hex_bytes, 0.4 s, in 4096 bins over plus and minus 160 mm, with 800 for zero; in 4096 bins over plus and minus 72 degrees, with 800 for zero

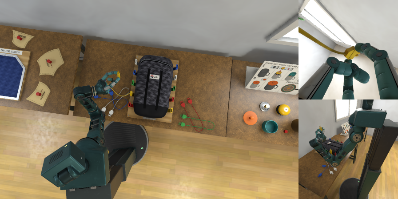R -197 1068 259, 83 -33 45, -45 -87 18, 36, tips 0 29 106, 22 12 157, -21 12 156. Base. Camera 1524, -1 99 12, 100 1 0

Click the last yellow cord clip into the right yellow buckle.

48D77FBB6885883510DBD800800800800800800800800800800800800
